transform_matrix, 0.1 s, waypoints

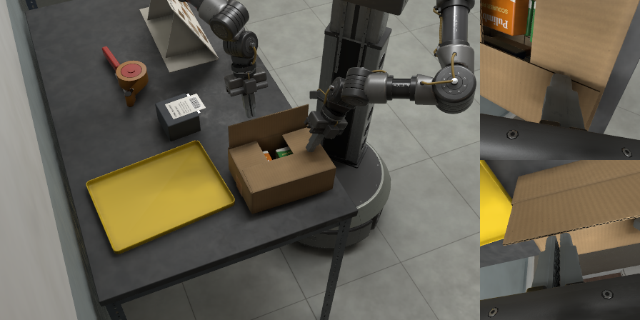R 507 -116 220, 24 26 -93, -73 68 0, 3. L 467 63 119, 31 -29 -91, -66 62 -42, 0. Base. Camera 1545 410 1397, -56 -31 -77, -46 89 -2
right matrix: -0.635 -0.733 0.243 0.507 -0.684 0.680 0.264 -0.116 -0.359 0.002 -0.933 0.220; gripper: 0.003
left matrix: -0.684 -0.661 0.308 0.467 -0.729 0.622 -0.286 0.063 -0.003 -0.420 -0.908 0.119; gripper: 0.000
base: 0.000 0.000 0.000

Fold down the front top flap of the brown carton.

right matrix: -0.630 -0.732 0.257 0.508 -0.680 0.681 0.273 -0.119 -0.375 -0.003 -0.927 0.205; gripper: 0.000
left matrix: -0.683 -0.662 0.308 0.468 -0.730 0.620 -0.288 0.064 0.000 -0.421 -0.907 0.118
base: -0.001 0.000 0.000
